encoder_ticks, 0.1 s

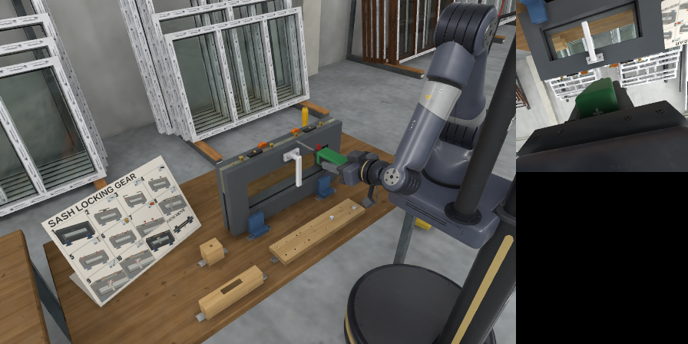R joints -95 39 109 -76 81 -35, 243 348 1081, 96 -4 -27, 3 100 -6, 42. Torso joints 588. Base. Camera -293 993 1629, 67 -47 -57, -61 -79 -6
967,2496,3292,1188,2966,1651,42,588,0,0,2048

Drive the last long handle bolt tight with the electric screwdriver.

954,2577,3274,1182,2951,1726,32,588,0,0,2048
